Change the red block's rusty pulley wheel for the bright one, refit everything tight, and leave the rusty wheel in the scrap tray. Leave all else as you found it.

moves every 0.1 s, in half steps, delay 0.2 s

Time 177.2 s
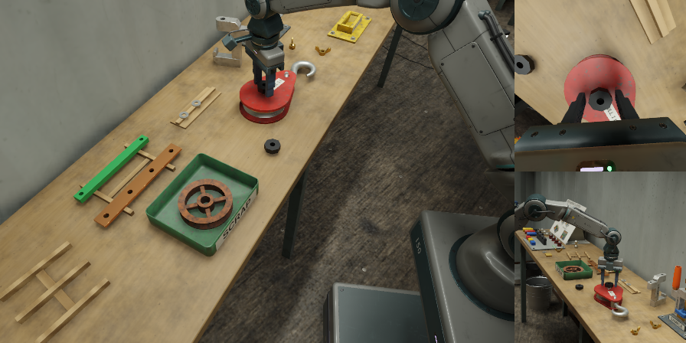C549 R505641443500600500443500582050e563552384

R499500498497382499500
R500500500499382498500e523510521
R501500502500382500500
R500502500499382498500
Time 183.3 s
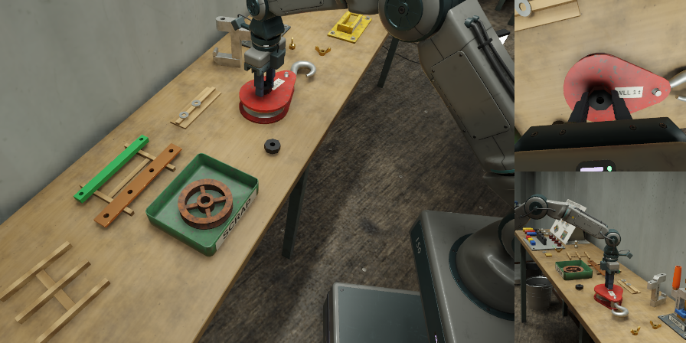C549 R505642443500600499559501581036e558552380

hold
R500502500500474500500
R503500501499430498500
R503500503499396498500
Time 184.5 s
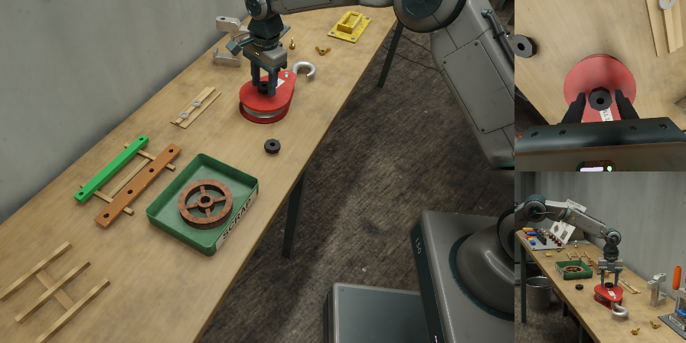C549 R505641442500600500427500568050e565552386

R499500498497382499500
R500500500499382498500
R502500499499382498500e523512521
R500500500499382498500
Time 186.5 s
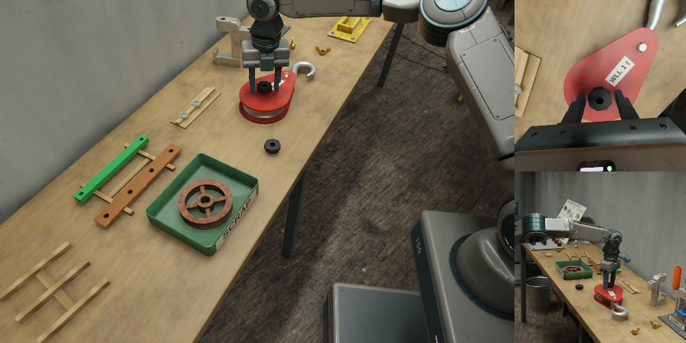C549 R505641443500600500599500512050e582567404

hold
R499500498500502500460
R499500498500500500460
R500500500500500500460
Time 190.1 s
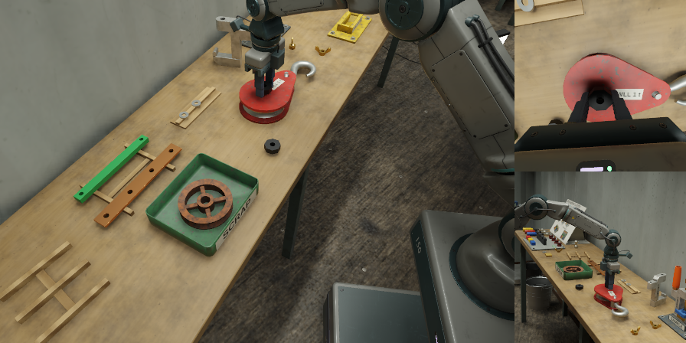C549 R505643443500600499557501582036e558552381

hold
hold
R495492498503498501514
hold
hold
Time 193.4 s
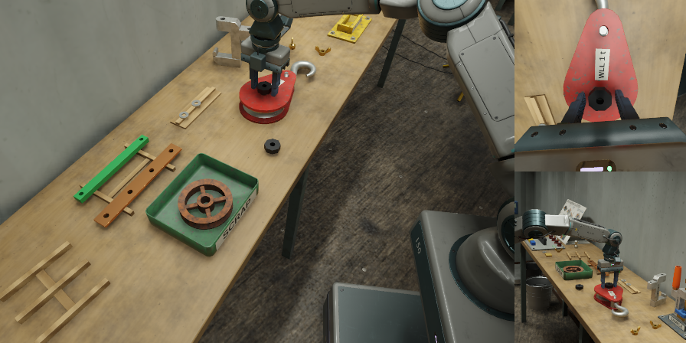C549 R505641443500600500591500458050e580564401

R500500500500438500500
R499500498500472500500
R500500500
hold
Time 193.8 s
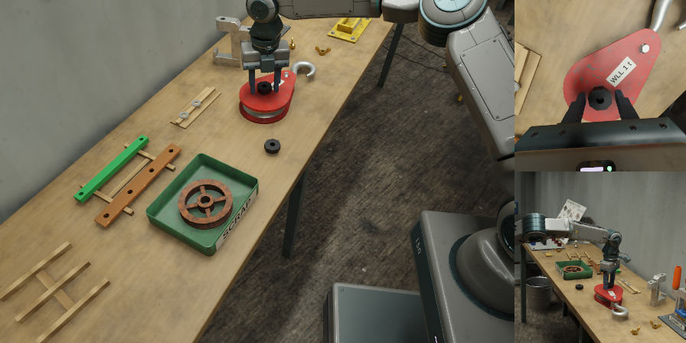C549 R505642442500600500599500515050e582567403

hold
R500500500500500500460
R500500500500500500460
R500500500500500500463
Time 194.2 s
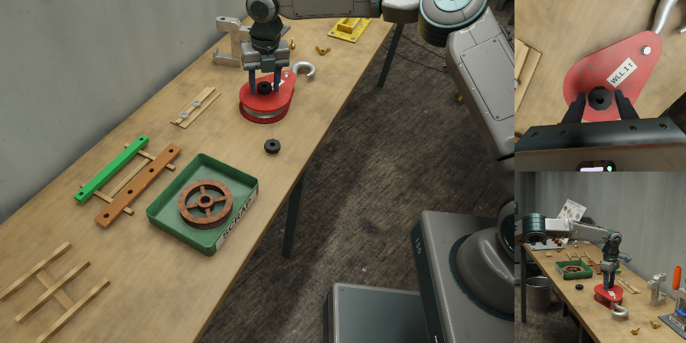C549 R505642442500600500599500517050e582567403

hold
R500500500500524500500
R500500500500570500500e496492495
R500500500501604502500
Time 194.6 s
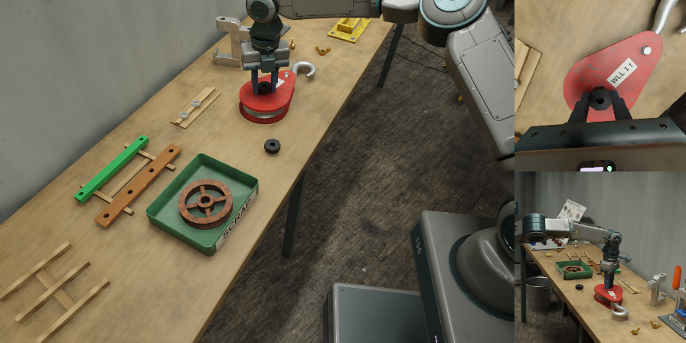C549 R505642442500600500599500516036e582567403

R500498500501616502500
R500498500501618502500
R500498500503618503500e492480486
R500498500503618503500
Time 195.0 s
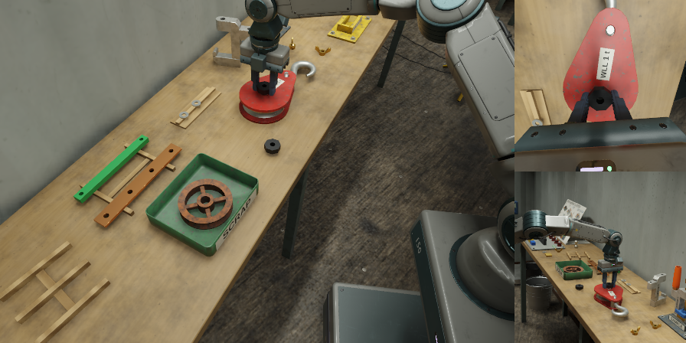C549 R505642442501600499585499448036e580565402

R500498500503618503500
R502498499503620501500
R502496499503620501500e489478483
R502496499504618500500
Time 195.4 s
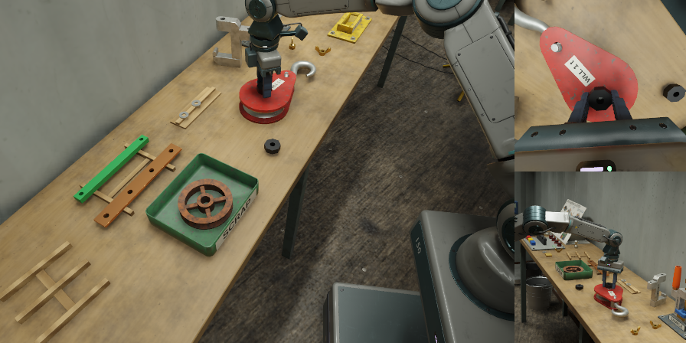C549 R505642443500600499519499402036e577561399

R502496499504618500500
R501496497504618500500
R501496497504618500500e483482479
R501496497504618499500
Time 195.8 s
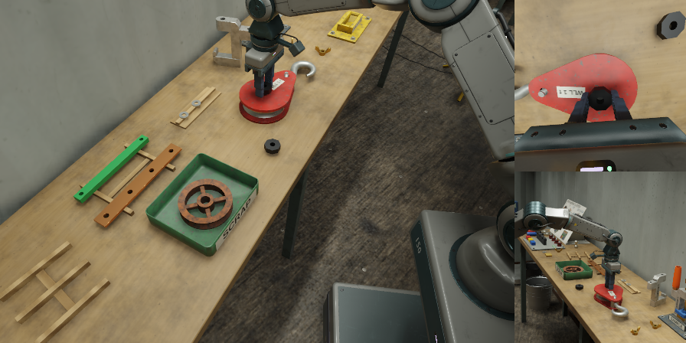C549 R505642443500600499439499420036e574558395

R501496497502618499500
R499494498502618499500
R499494498503618501500
R499494496503618501500e481486479
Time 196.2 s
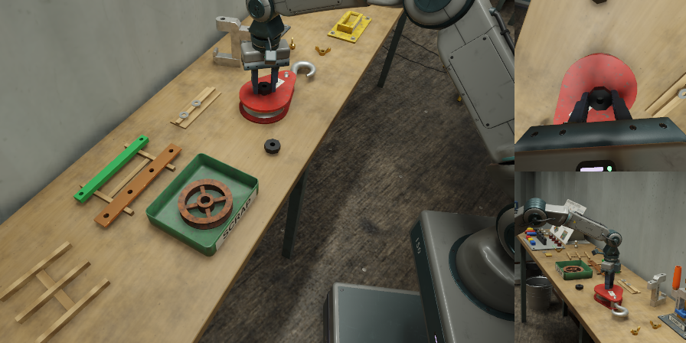C549 R505642443500600499400500491036e571555391

R499494496503618501500
R499494496503618501500
R497494497503618501500
R497494497503618501500e480492480
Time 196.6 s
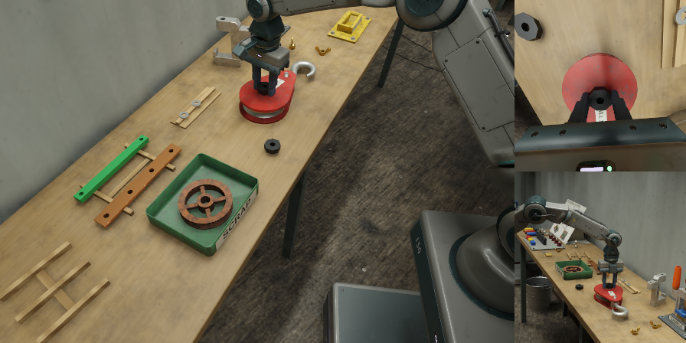C549 R505643443500600499427501568036e566553387

R497494497503618501500
R497494497503618501500
R497492497504618500500
R497492497504598500500
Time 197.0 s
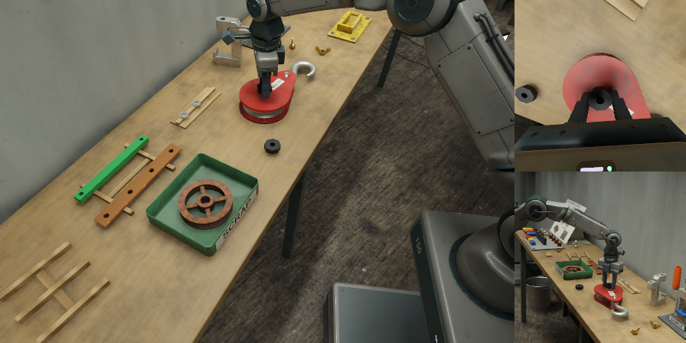C549 R505643443500600499501501600036e562552384

R497492497504560500500
R497492497503526501500
hold
hold
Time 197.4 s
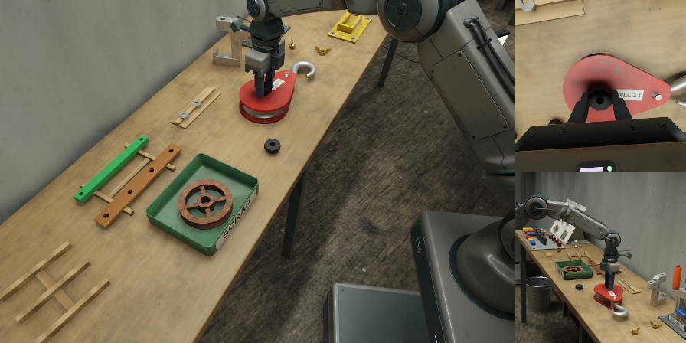C549 R505643443500600499556501583036e558552380

R495492498503500501514
hold
R499494498502498499500
R503502501
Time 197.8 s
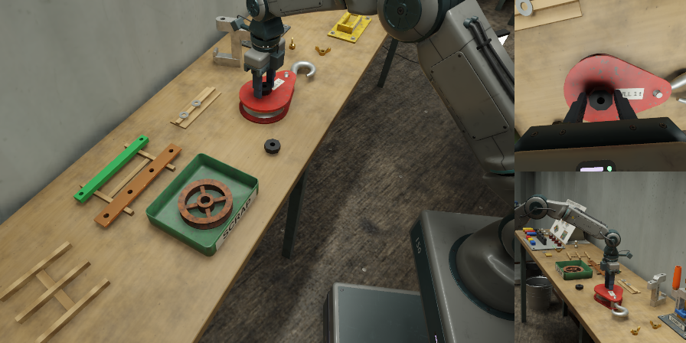C549 R505642443500600499558501582050e558552380

R501502502500492500500
R500500500500454500500e515500511
R503500501499412498500
R503500501499388498500
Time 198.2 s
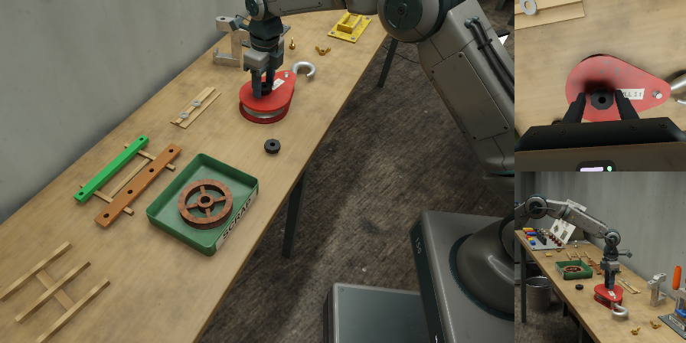C549 R505642442500600500553500585050e557552379

R500502500499382498500
R499502498500380500500e525502520
R500500500500382500500
R500500500499382498500
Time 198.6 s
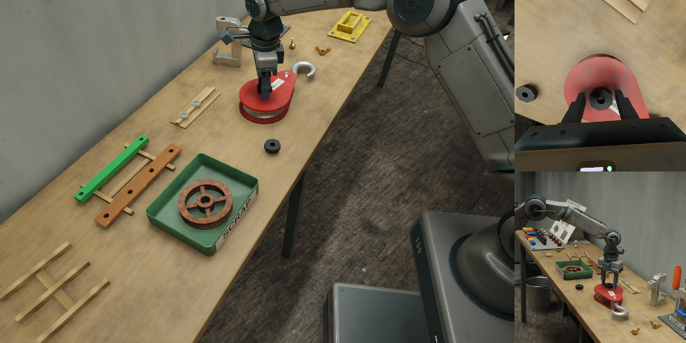C549 R505642443500600500478500598050e561552383

R500500500499382498500e523508521
R500502500499382498500
R503500501499382498500
R500500500499382498500
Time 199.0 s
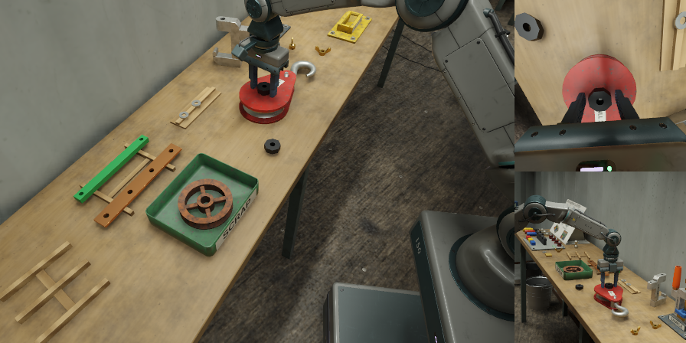C549 R505642442500600500413500549050e566553387

R500500500499382498500e524512523
R503500501499382498500
R502500499499382498500
R499500498499382498500
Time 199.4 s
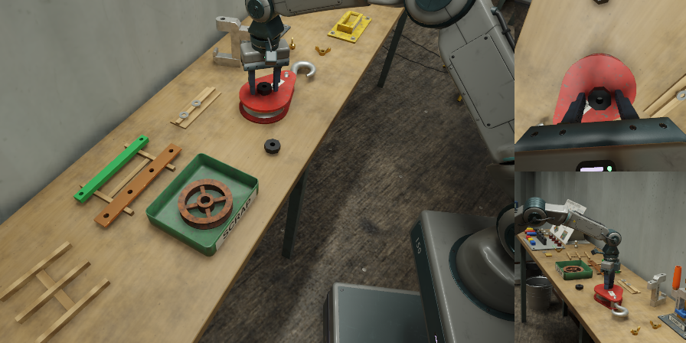C549 R505642443500600500405500469050e571555391

R499502498497382499500e519518521
R501502502497382499500
R501500502499382498500
R500500500499382498500e517518517
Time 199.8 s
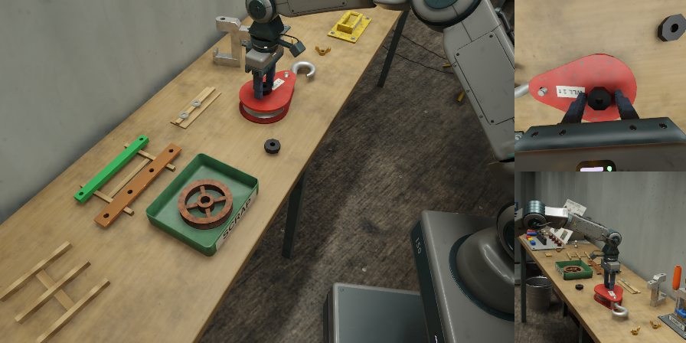C549 R505642442500600500459500409050e575557395

R500500500499382498500
R500502500499382498500
R500500500499388498500e515520518
R501500497500414500500
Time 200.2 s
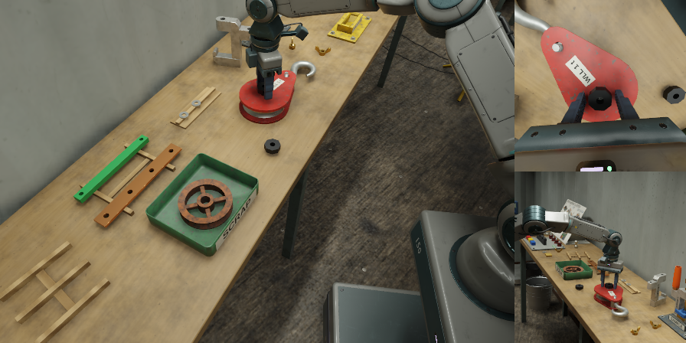C549 R505642443500600500540500409050e578561399

R501500502500446500500
R499500498500476500500
hold
hold
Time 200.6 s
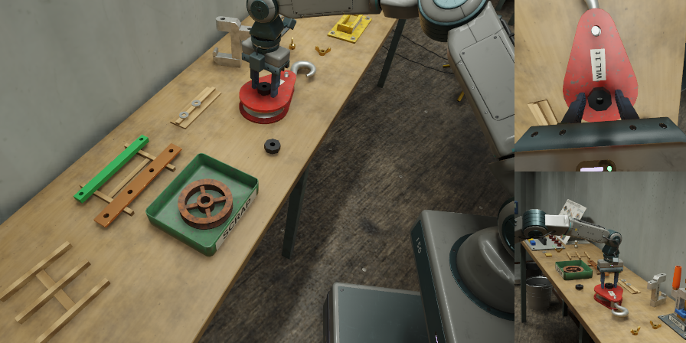C549 R505642443500600500582500442050e580564401

R501500502500500500460
R500500500500500500460
R500500500500500500460
R500500500500500500490
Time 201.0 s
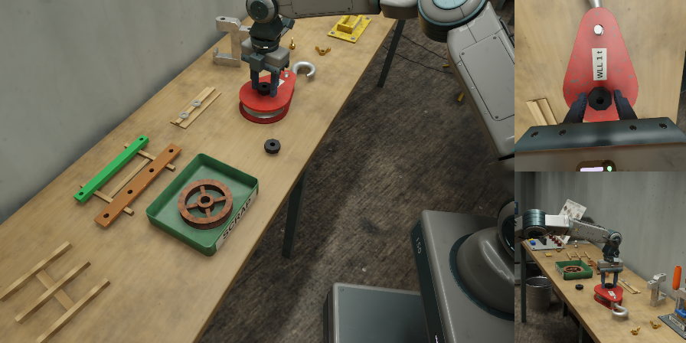C549 R505642443500600500582500443036e580564401

R500500500500508500490
R500500500500546500490
R500500500500588500500
R500500500501612502500
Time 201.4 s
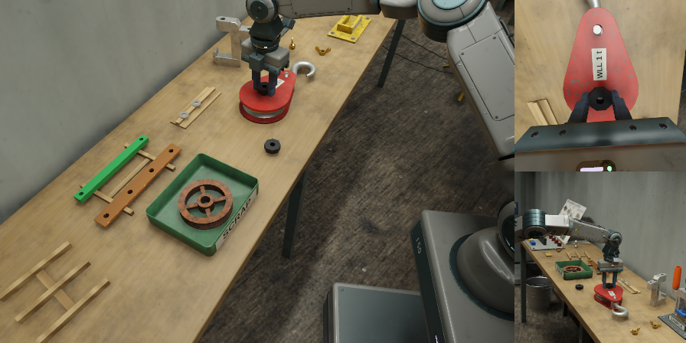C549 R505642443500600500579500439036e580564401

R500500500501618502500e488484485
R499500498503620501500
R499500498503618501500
R499500498503618501500e487482483
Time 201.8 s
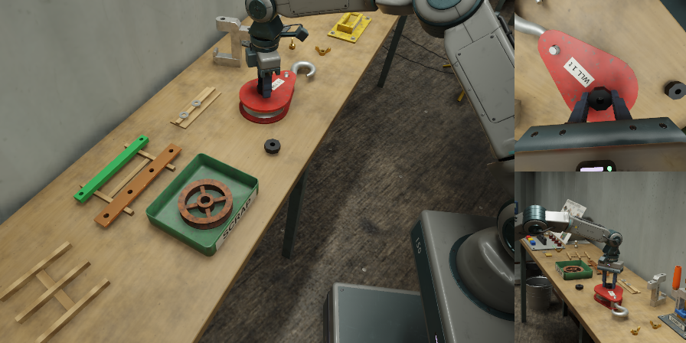C549 R505642443500600499514499401036e577561399

R500500500503618501500
R500500500504618500500
R499500498504618500500
R499500498504618500500
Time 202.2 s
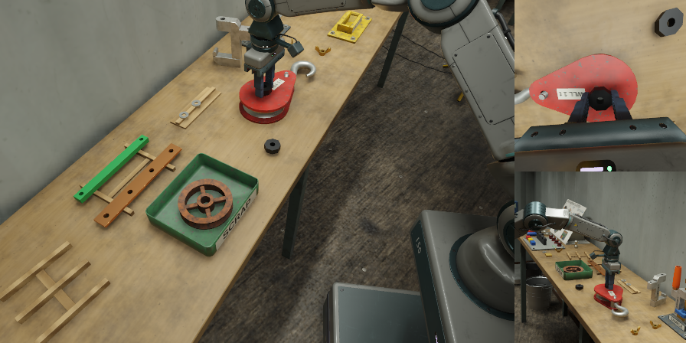C549 R505642443500600498436499423036e574558395

R499500498504618500500e484486480
R499500498503618501500
R499500498503618501500
R499500498503618501500
